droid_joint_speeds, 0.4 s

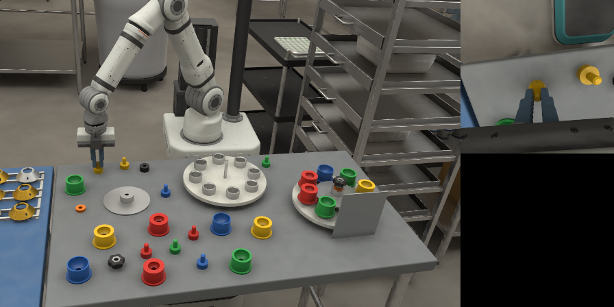R joints 59 21 120 0 40 -59, 290 -378 36, 0 0 -100, 0 100 0, 11. Torso joints 470. Base. Camera 1642 -316 912, -82 23 -52, 21 97 10

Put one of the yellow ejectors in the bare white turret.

[-0.17, -0.30, 0.16, 0.00, 0.14, 0.17, 0.99, 0.000, 0.000, 0.000, 0.000]
